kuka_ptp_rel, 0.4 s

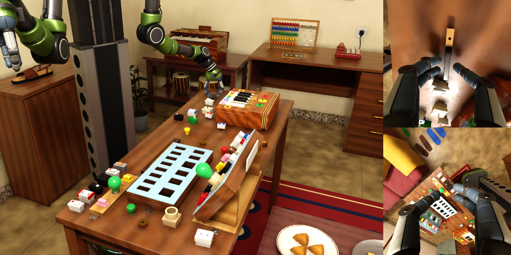R joints 46 21 124 24 -109 159, 423 -520 1270, -1 0 -100, -99 17 1, 24, tips 0 -21 145, 12 20 147, -12 20 147. L joints 87 -15 86 40 -49 110, 149 513 830, 0 0 -100, 79 62 0, 23, tips 0 20 145, 12 -19 146, -12 -20 146. Torso joints 832. Base. Camera 1355 -752 1511, -66 60 -45, 67 74 0

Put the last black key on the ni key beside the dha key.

R: GRIP(24.4)
L: PTP_REL {A1 -0.03, A2 0.09, A3 -0.13, A4 0.02, A5 0.05, A6 -0.01}
L: GRIP(14.8)
L: SET_thumb({thumb_x 0.0, thumb_y -4.1, thumb_z 0.0})
L: SET_index({index_x 0.0, index_y 4.1, index_z 0.0})
L: SET_middle({middle_x 0.0, middle_y 4.1, middle_z 0.0})
